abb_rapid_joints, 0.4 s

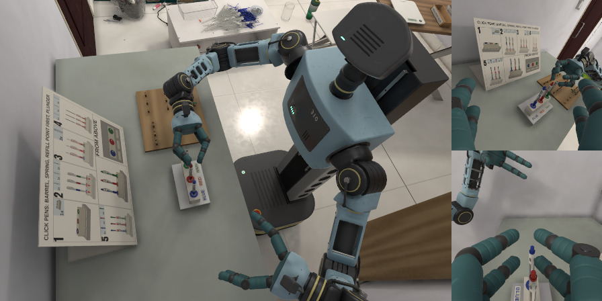R joints 54 32 -48 101 -66 50 -137, 478 62 214, 1 98 -17, 100 -1 0, 15, tips 18 -16 131, 19 16 131, -19 17 131, -19 -16 131. L joints 21 45 37 117 -77 93 -91, 434 321 307, 61 -73 -30, -66 -68 32, 112, tips 19 66 131, 19 -66 131, -19 -66 131, -19 66 131. Torso joints 539. Base. Camera 556 362 875, -23 -41 -88, -96 27 12
T_ROB_R: MoveAbsJ [54.3,31.7,-47.6,100.8,-66.0,50.3,-136.9], vmax, fine, tool0;
T_ROB_R: g_MoveTo 15.4;
T_ROB_R: Set_thumb [18.4,-15.8,131.1];
T_ROB_R: Set_index [18.6,15.8,131.1];
T_ROB_R: Set_middle [-18.6,16.7,131.3];
T_ROB_R: Set_ring [-18.6,-16.0,131.1];
T_ROB_L: MoveAbsJ [20.6,45.0,36.9,117.3,-77.5,93.1,-91.4], vmax, fine, tool0;
T_ROB_L: g_MoveTo 111.7;
T_ROB_L: Set_thumb [18.6,66.1,131.0];
T_ROB_L: Set_index [18.6,-66.1,131.0];
T_ROB_L: Set_middle [-18.6,-66.1,131.0];
T_ROB_L: Set_ring [-18.6,66.1,131.0];
Set_torso [539.5];
Set_base [0.0,0.0,0.0];

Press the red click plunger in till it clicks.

T_ROB_R: MoveAbsJ [52.8,32.9,-47.7,103.1,-66.4,49.4,-136.7], vmax, fine, tool0;
T_ROB_R: g_MoveTo 15.2;
T_ROB_R: Set_thumb [18.4,-15.7,131.2];
T_ROB_R: Set_index [18.6,15.5,131.2];
T_ROB_R: Set_middle [-18.6,16.8,131.6];
T_ROB_R: Set_ring [-18.6,-15.9,130.9];
